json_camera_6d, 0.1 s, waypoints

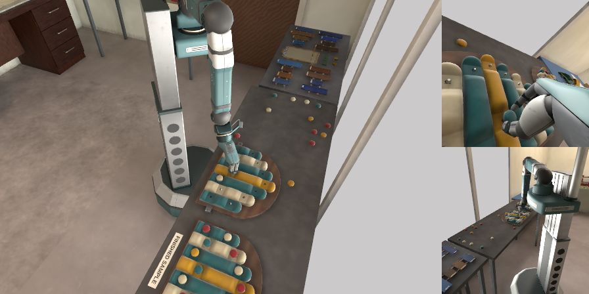R 44 92 1180, -2 67 74, 31 71 -63, 12, tips 15 28 124, 16 67 126, 7 44 71. Base. Camera 997, 2 -67 -74
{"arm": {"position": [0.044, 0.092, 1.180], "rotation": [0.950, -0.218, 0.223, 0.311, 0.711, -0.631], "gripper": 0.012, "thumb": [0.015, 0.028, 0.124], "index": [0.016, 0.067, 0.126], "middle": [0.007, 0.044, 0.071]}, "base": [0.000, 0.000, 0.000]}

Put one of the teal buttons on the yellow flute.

{"arm": {"position": [0.046, 0.096, 1.184], "rotation": [0.950, -0.215, 0.226, 0.312, 0.709, -0.633], "gripper": 0.000, "thumb": [0.015, 0.031, 0.124], "index": [0.015, 0.064, 0.125], "middle": [0.007, 0.044, 0.071]}, "base": [0.000, 0.000, 0.000]}
